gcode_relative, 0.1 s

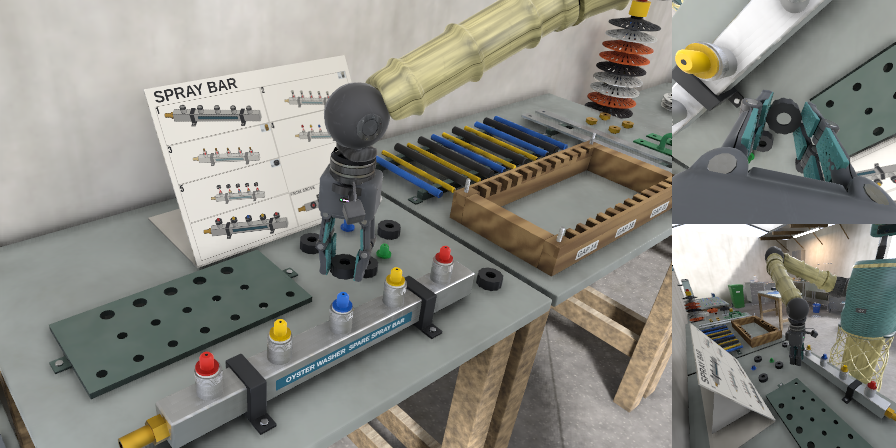R 724 -95 84, 0 0 -100, 91 41 0, 39. Base. Camera 273 530 613, 52 -68 -52, -77 -63 6

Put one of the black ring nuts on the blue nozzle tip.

G91 G1 X-7.7 Y5.6 Z9.9 A0.2 B0.0 C10.9 S28.1
